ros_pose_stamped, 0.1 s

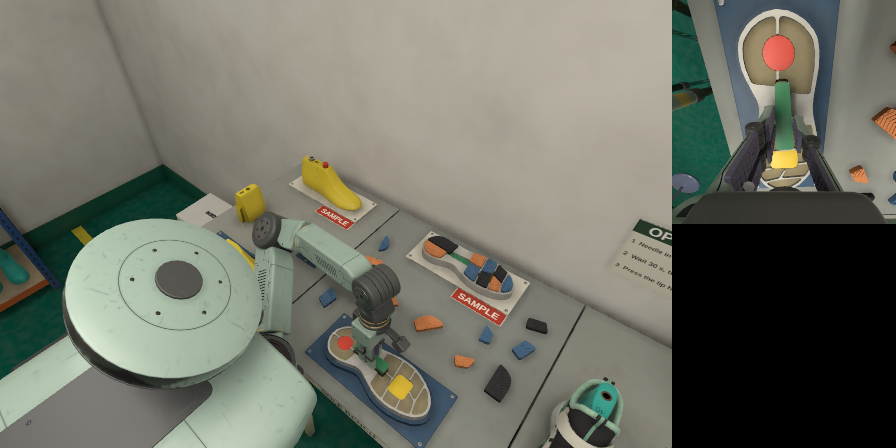R 435 -112 67, 0 0 -100, 100 -4 0, 21. Base. Camera 56 -383 916, 52 50 -69, 67 -74 -3
pose: {position: {x: 0.4352, y: -0.1119, z: 0.0672}, orientation: {x: 0.722, y: 0.692, z: 0.000, w: 0.001}}
gripper: {position: 0.0209}
base: {forward: 0.0000, left: 0.0000, turn_left: 0.000}

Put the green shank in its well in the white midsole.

pose: {position: {x: 0.4353, y: -0.1109, z: 0.0646}, orientation: {x: 0.720, y: 0.694, z: 0.000, w: 0.001}}
gripper: {position: 0.0133}
base: {forward: 0.0000, left: -0.0001, turn_left: 0.000}
